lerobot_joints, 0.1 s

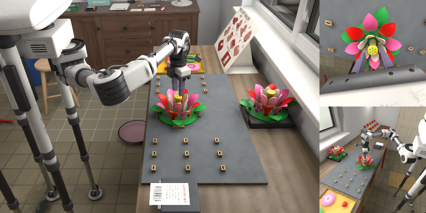R joints 57 102 -80 118 105 -93 31, 660 22 140, 0 0 -100, 50 -86 0, 42. Torso joints 532. Base. Camera 628 -945 733, -4 82 -57, 100 3 -3
{"j1.pos": 57.5, "j2.pos": 102.2, "j3.pos": -80.0, "j4.pos": 117.5, "j5.pos": 105.1, "j6.pos": -93.0, "j7.pos": 31.3, "grip.pos": 38, "t1.pos": 532.3, "forward.pos": 0.0, "left.pos": 0.0, "turn_left.pos": 0.0}

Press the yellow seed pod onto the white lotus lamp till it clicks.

{"j1.pos": 57.3, "j2.pos": 105.0, "j3.pos": -75.8, "j4.pos": 115.1, "j5.pos": 109.4, "j6.pos": -96.0, "j7.pos": 30.4, "grip.pos": 38, "t1.pos": 531.9, "forward.pos": 0.1, "left.pos": 0.0, "turn_left.pos": 0.0}
